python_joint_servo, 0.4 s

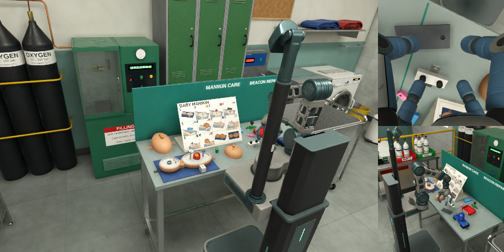R joints 91 -83 -11 137 -1 55 -75, 286 -198 103, -2 1 -100, 40 92 1, 79, tips 0 -49 158, 49 0 157, 0 49 157, -49 0 157. Torso joints 586. Base. Camera -634 792 836, 79 -39 -47, -42 -91 5
arm.servo_j([1.595, -1.443, -0.189, 2.384, -0.018, 0.968, -1.301])
arm.gripper.move(0.079)
arm.move_thumb(0.000, -0.049, 0.158)
arm.move_index(0.049, 0.000, 0.157)
arm.move_middle(0.000, 0.049, 0.157)
arm.move_ring(-0.049, 0.000, 0.157)
torso.move(0.586)
base.move(0.000, 0.000, 0.000)

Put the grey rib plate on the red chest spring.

arm.servo_j([1.639, -1.347, -0.059, 2.432, -0.005, 0.766, -1.483])
arm.move_ring(-0.050, 0.000, 0.157)
